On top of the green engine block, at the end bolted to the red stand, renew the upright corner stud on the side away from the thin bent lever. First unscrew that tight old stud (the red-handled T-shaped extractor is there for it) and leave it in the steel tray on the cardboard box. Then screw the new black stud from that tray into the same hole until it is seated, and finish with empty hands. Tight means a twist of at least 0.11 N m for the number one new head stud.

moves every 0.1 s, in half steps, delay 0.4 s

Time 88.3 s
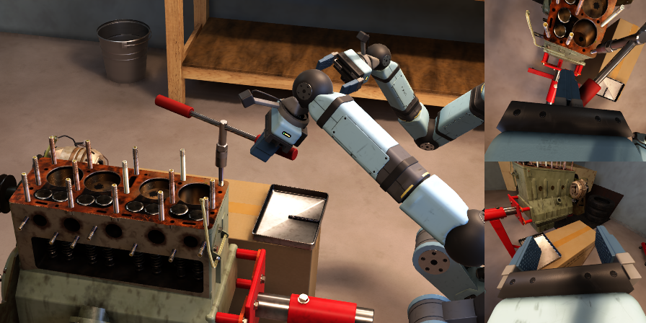C534 R560766744421507439440466573094e650844799 L514729592447585501502500600000e605732531

L471502614e446468578
L450502606502500502500e445474584
L433502592501500504500
L421500573501502504500
L417500552501502506500
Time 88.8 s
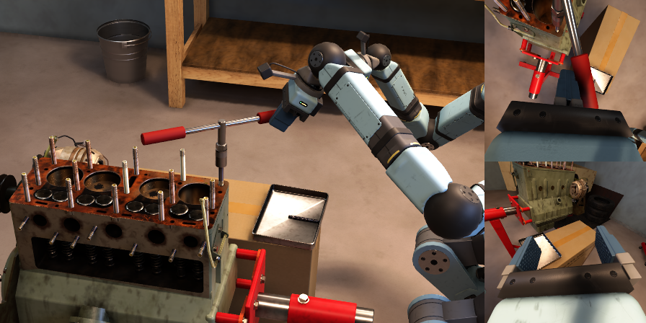C534 R560766744421507439441466573094e650844799 L517729624448586500501500600000e594724546

L419502534501500506500
L431500518501500506500
L441500508
L457498501499500504500
L470500498499500504500
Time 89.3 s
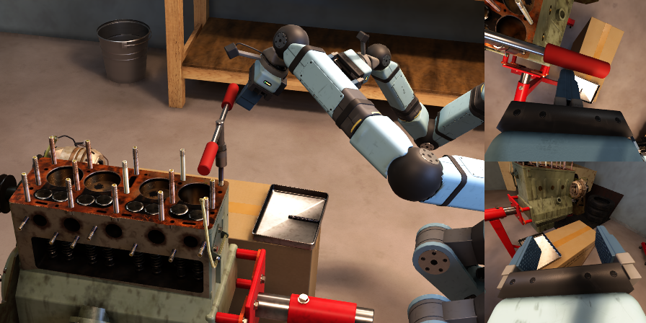C534 R560766744421507439441467573094e650844799 L497730642445584501502500600000e581722567

L484498497
hold
hold
hold
hold
